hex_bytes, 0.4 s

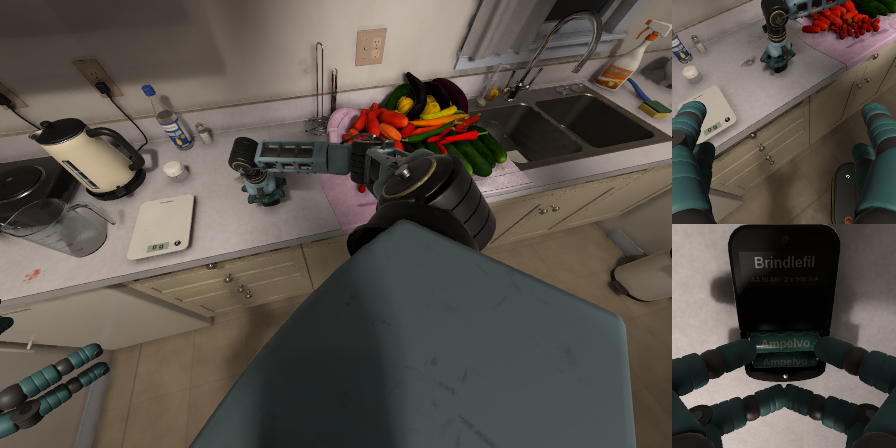R -224 586 480, -2 98 21, 97 -3 23, 36, tips 19 -25 109, 19 27 112, -19 5 108, -19 -5 108. L -329 278 24, 23 51 83, 93 14 -34, 112, tips 19 66 131, 19 -66 131, -19 -66 131, -19 66 131. Camera 617, 0 84 54, 100 0 0

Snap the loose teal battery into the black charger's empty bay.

7F87F18B78247FA80AD0280085A7B280078276B8007A778280085A7817FC8077F5800800800000800800800800800800800800800800800800
